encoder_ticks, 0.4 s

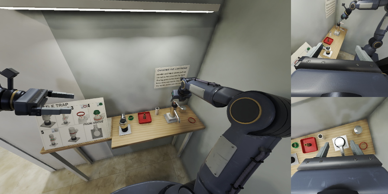R joints -8 17 -19 89 -17 43 4, 562 -338 224, 47 -7 -88, -13 -99 0, 70. L joints 5 -1 -15 85 46 95 94, 398 236 425, 24 -87 -43, -94 -32 12, 110. Torso joints 457. Base. Camera 58 -15 684, 77 -14 -62, -17 -98 0
1952,2242,1837,3061,1850,2542,2095,70,2107,2034,1873,3014,2566,3131,3121,110,457,0,0,2048

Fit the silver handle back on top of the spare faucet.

1887,2100,1842,3122,1784,2640,2146,70,2107,2035,1873,3013,2567,3131,3120,110,457,0,0,2048
